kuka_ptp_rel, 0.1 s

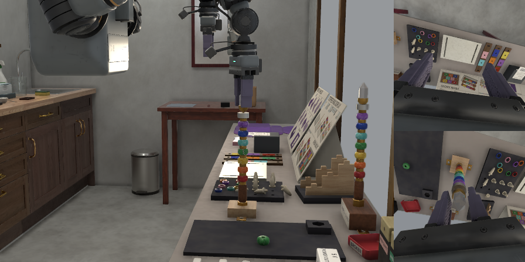R joints 113 7 -106 102 -72 19 165, 415 21 1107, 0 0 -100, -36 93 0, 33. L joints 17 131 -8 130 -71 37 127, 295 445 1233, 0 0 -100, 0 100 0, 94. Torso joints 656. Base. Camera 409 -1334 1242, -9 98 -15, 100 9 0

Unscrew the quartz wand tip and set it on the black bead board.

R: PTP_REL {A1 0.76, A2 -0.06, A3 -0.71, A4 0.43, A5 0.94, A6 0.23, A7 -4.14}
R: GRIP(3.0)
L: PTP_REL {A1 0.01, A2 0.05, A3 0.04, A4 -0.04, A5 -0.03, A6 0.08, A7 -0.04}
